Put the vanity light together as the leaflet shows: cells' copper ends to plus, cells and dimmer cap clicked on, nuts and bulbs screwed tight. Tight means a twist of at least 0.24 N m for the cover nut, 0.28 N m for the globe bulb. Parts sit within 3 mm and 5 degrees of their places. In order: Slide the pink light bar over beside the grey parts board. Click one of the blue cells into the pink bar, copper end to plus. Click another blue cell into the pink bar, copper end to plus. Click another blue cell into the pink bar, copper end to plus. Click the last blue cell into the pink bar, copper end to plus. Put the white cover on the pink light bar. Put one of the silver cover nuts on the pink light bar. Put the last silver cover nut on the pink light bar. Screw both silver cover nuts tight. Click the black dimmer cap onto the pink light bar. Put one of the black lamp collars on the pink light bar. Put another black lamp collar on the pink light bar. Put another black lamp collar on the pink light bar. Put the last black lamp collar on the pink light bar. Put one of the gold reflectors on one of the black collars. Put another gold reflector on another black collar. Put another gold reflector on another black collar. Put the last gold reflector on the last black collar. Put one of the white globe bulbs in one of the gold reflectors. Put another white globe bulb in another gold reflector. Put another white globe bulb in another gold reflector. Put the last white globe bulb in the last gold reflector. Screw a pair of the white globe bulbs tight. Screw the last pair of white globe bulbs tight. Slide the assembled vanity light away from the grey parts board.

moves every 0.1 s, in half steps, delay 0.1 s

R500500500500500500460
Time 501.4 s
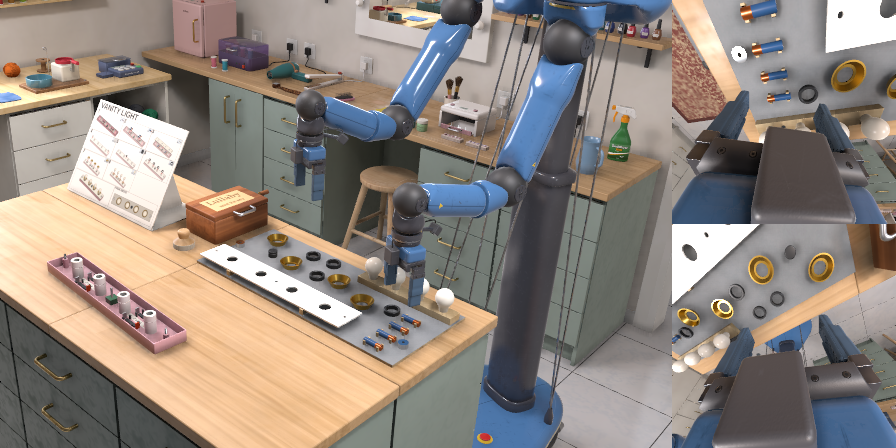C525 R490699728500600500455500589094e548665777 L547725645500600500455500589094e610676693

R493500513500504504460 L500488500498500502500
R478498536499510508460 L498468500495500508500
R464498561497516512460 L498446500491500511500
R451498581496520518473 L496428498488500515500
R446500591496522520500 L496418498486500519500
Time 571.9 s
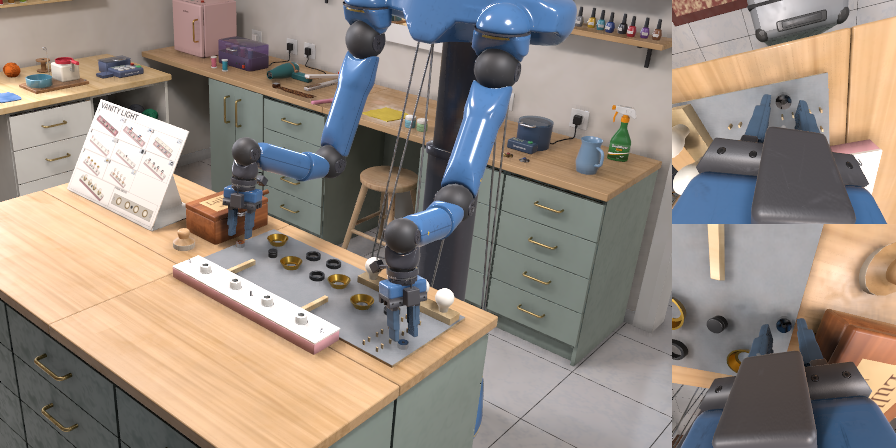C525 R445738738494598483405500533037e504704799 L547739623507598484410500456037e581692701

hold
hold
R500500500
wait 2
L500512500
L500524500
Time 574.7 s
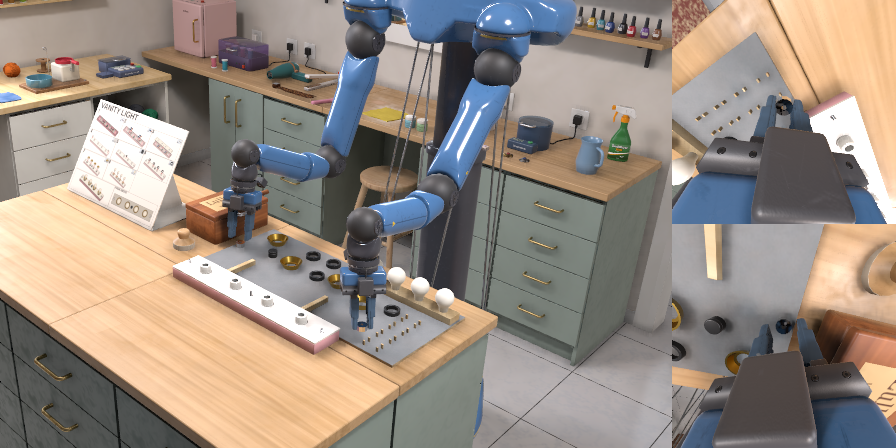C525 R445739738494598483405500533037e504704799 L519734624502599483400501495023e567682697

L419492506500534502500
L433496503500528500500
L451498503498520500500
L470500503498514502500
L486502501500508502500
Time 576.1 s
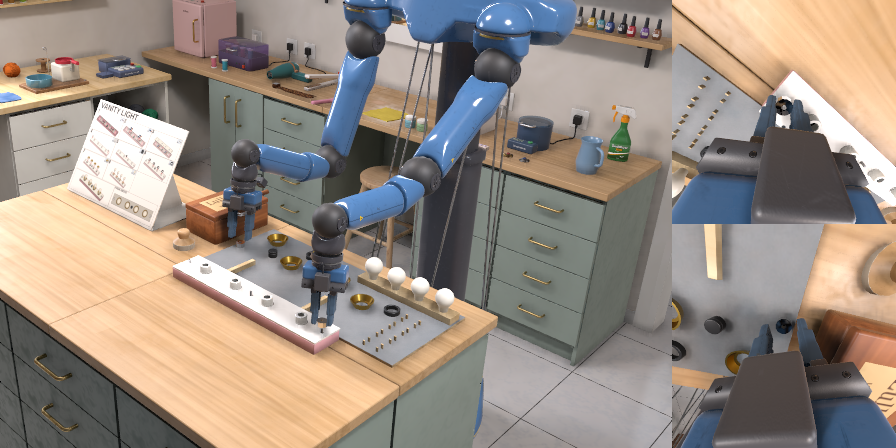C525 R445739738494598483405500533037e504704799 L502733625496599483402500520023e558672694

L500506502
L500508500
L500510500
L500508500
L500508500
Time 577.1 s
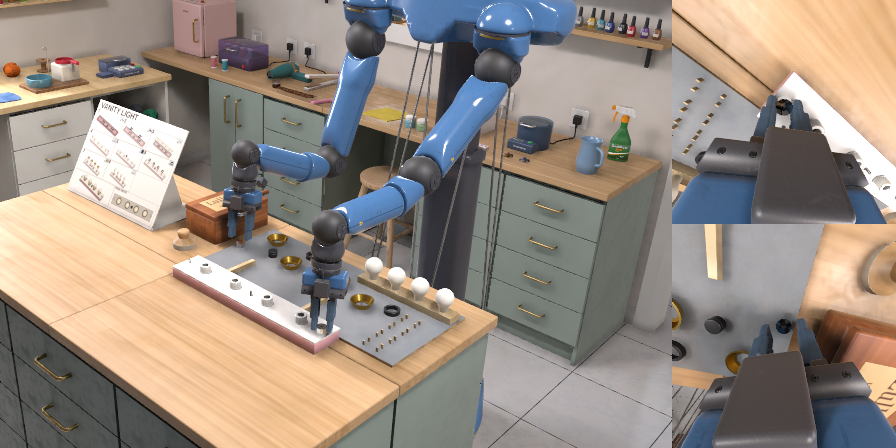C525 R445739738494598483405500533037e504704799 L502737625496598483402500520023e558672694

R502510500
R504522500502500500500
R502524502
R500516502
R500508502
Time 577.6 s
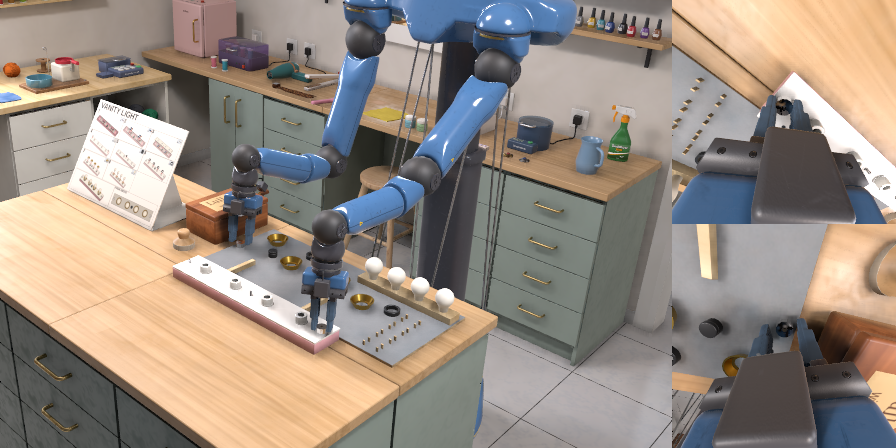C525 R445743738494599484405500533037e505705800 L502737625496598483402500519023e558672694

R502502500
hold
R502498500500500500463 L500502502500500500512
hold
R500500502
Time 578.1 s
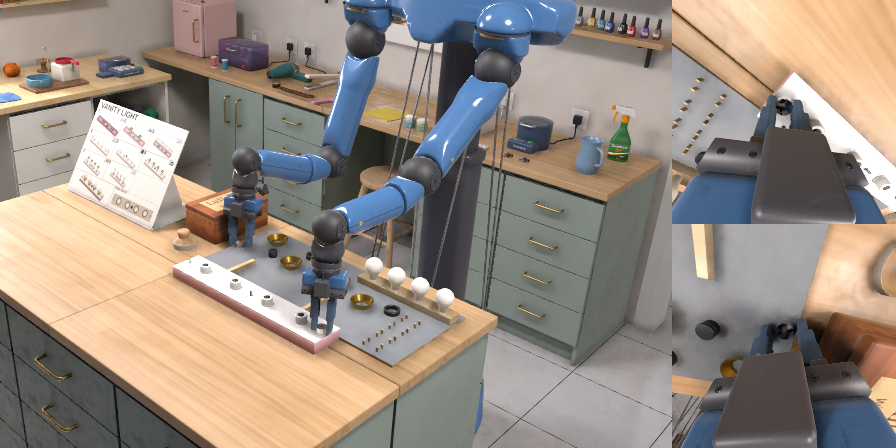C525 R445744738494599484405500533037e505705800 L502737625496598483402500519023e558672694

hold
hold
hold
R496492496 L502490500502500498500
R491480487 L502474502508500497500
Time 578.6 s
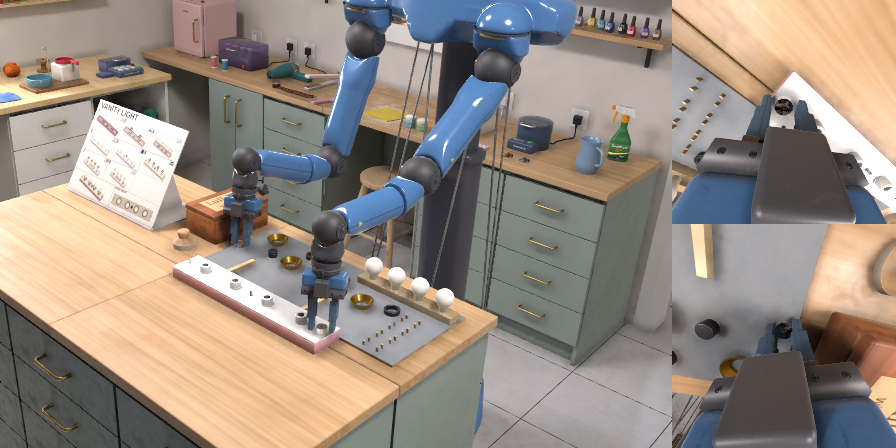C525 R445744738494599484405500533024e505705800 L502737625497599483402500519035e557671694

R477472469 L500464502514500497500
R461472448 L500464504518500498500
R451474433 L502472504517500496500
R445476426 L502484502512500497500
R443480426 L502494502508500499500
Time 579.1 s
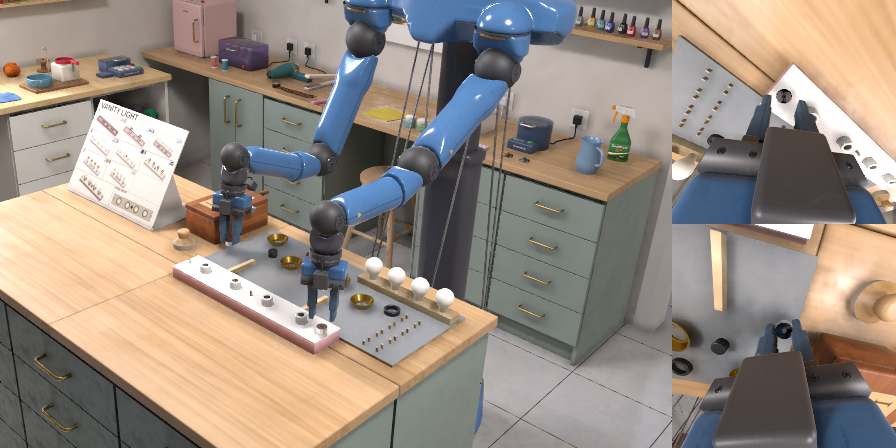C525 R436737725495599484405500533024e493696787 L502729626500600496402500520035e554661688

R445480426 L502500502506500499500
R447482428
R449486432 L502502502
R456490443
R468494456
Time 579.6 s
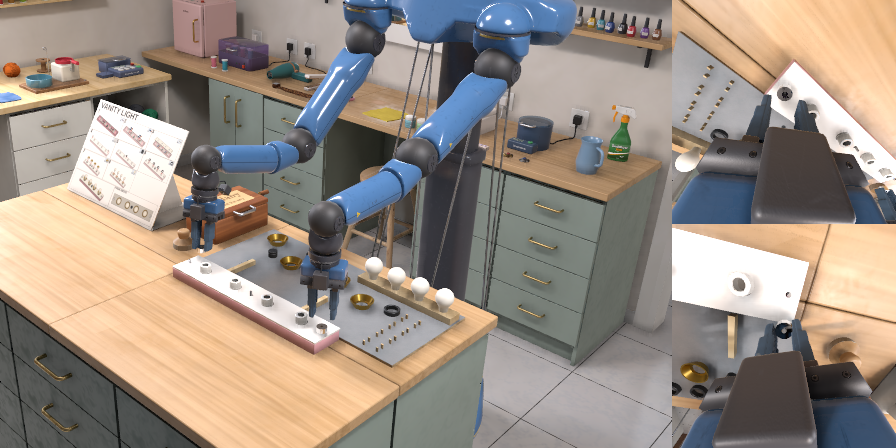C525 R421733706495599485405500533024e479678771 L502730626500600500402500520035e554658686

R481498474
R489500487
R495500493
R498502498
hold
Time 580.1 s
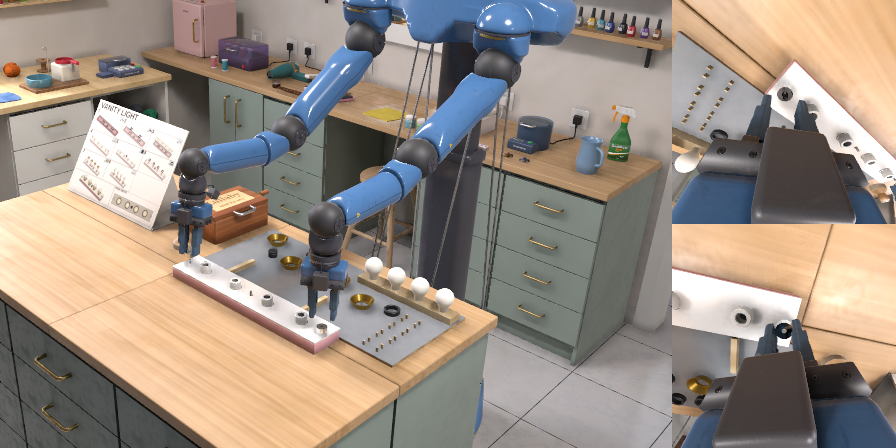C525 R417733700494599484405500533024e475672767 L502730626500600500402500520035e554658686

R500500500
hold
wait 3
R500500502
R500504502
R500506502
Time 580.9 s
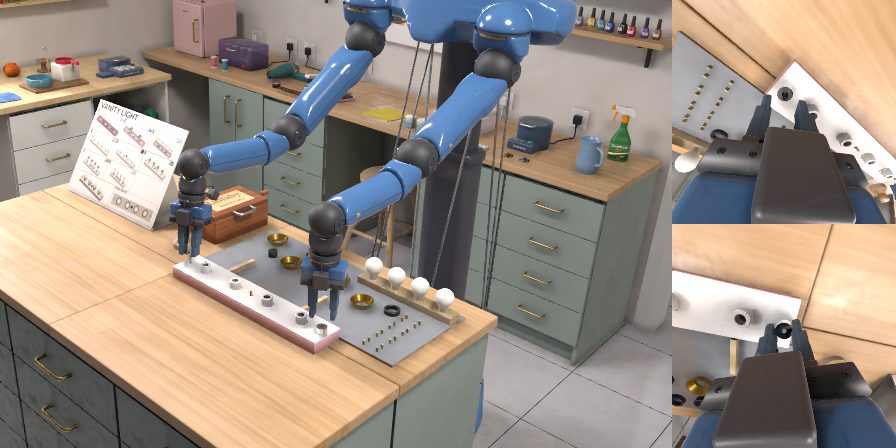C525 R416734700494599484405500533024e475672767 L502730626500600500402500520035e554658686

R502508502
R502508500
R500508500
R500506500
R500508500
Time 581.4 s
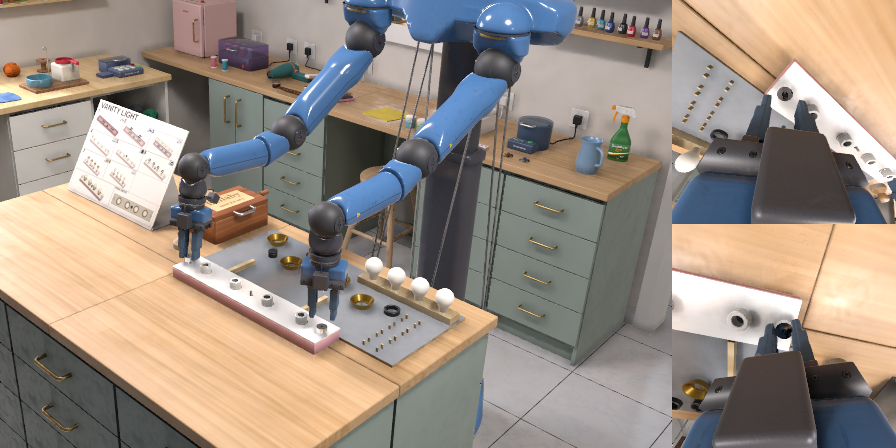C525 R416736700494599484405500533024e475672767 L502730626500600500402500520035e554658686

R500508500
R500502500498500502500
hold
hold
R500502500500500500511
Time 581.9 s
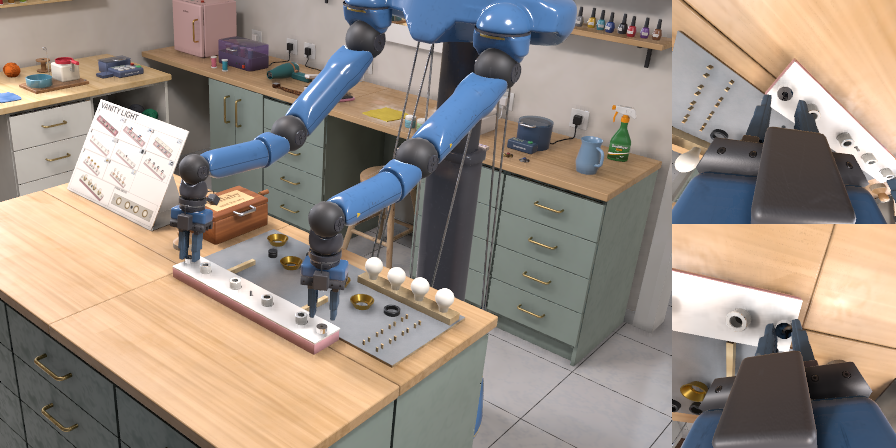C525 R417737701494598483406500533024e476673767 L502730626500600500402500520035e554658686

hold
hold
hold
hold
hold
R500496500500496500503 L500498500500498500503
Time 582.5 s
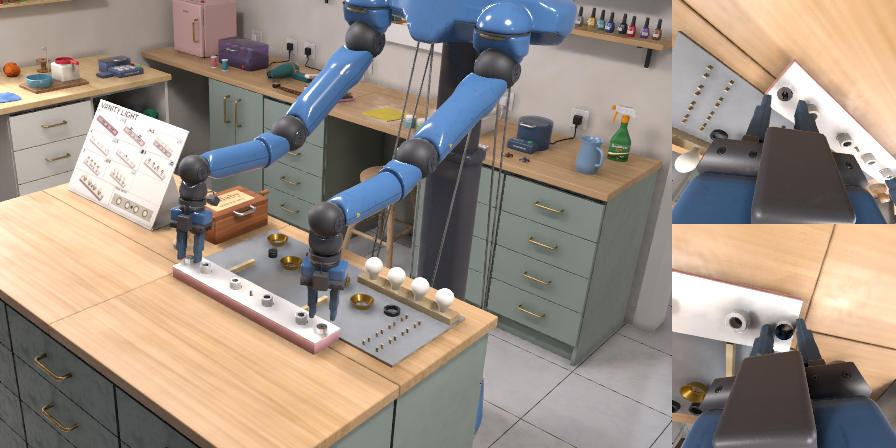C525 R416737700494598484405500533035e476673767 L502730626500600500402500520035e554658686

R500488500504482502500 L500492500500484500500
R500478500508466503500 L500486498500468500500
R500470500510448505500 L500482498500452500500
R500462500512434505500 L500476498500438500500
R502458500514428503500 L500474498500432500500
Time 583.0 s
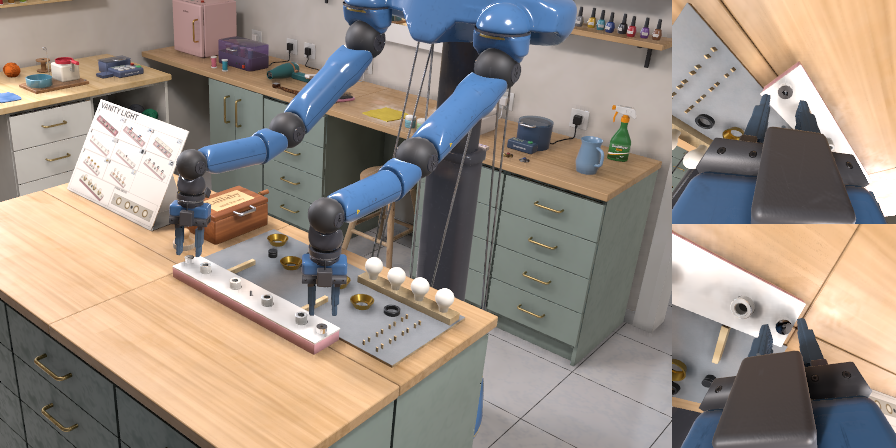C525 R416731700496599489400495495038e474668765 L502726626500600500401500484038e554657686

R502458500514426503500 L500474498500432500500
R502460500512426501500 L500474496498434500500
R500460500510430499500 L500476496498438500500
R500468500508444499500 L500482500500452500500
R500476500506460499500 L498488500500468502500
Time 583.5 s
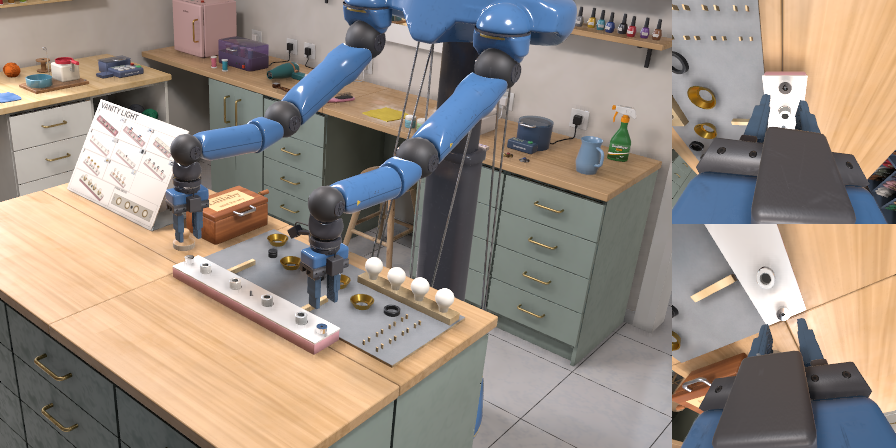C525 R416721700500600498424498435038e471659760 L502720625500600500426500433038e554657686

R500484500504474500500 L500492500500480500500
R500492500502486500500 L502496500500490500500
R500496500500494500500 L500496500500496500500
R500496502500496500500 L500498500500496500500
L500498500
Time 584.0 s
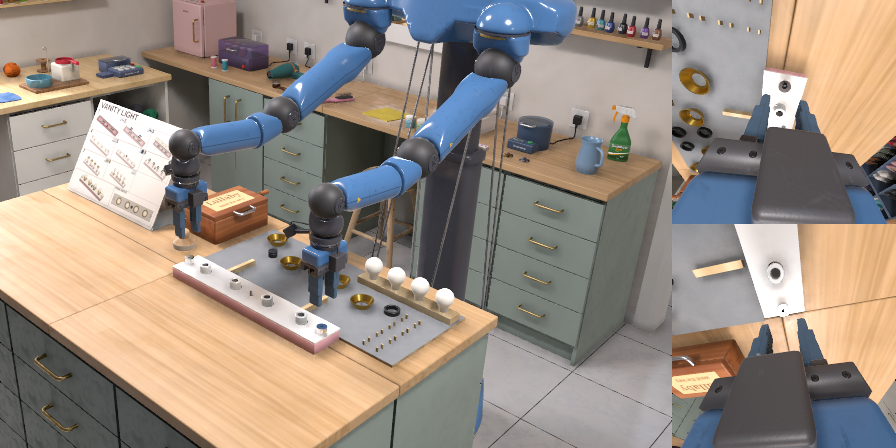C525 R416718700500600500434500425038e471657759 L502718625500600500434500425038e554657686

hold
hold
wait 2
R500504500 L500504500
R500516500e500514500 L500516500e500516500
R502530500e500532500 L500530502e500534500
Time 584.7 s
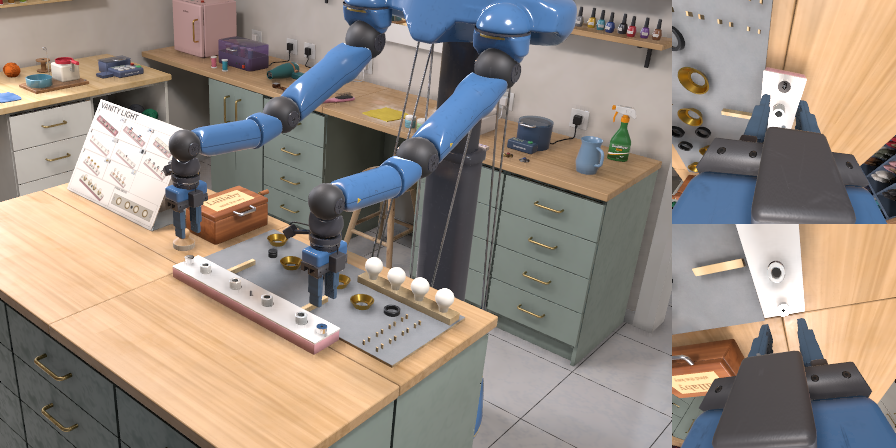C525 R416720700500600500434500425038e471658759 L502720625500600500434500425038e554658686

R502546500e500538500 L500546500e500540500
R500546498e498536500 L500546500e498536498
R500542500e498536500 L500542500e500536500
R500534500e498536500 L500534500e500536500
R500534502e498536500 L500534500e500536500
